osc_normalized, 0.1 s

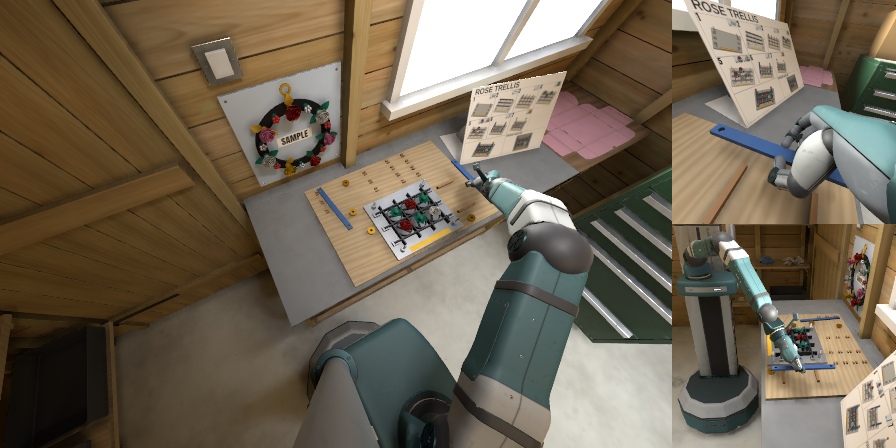R 691 476 882, 2 54 -84, 100 -1 2, 7, tips 18 31 107, 19 61 109, 7 44 63. Base. Head 63 63. Camera -31 230 1585, 21 41 -89, 89 -45 0

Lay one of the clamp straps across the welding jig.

[0.000, 0.000, 0.000, 0.000, 0.000, 0.000, 1.00, 0.000, 0.000, 0.000, 0.000, 0.000, 0.000, 0.000, 0.000, 0.000, -0.157, 0.000, -0.004, 0.000, 0.000]
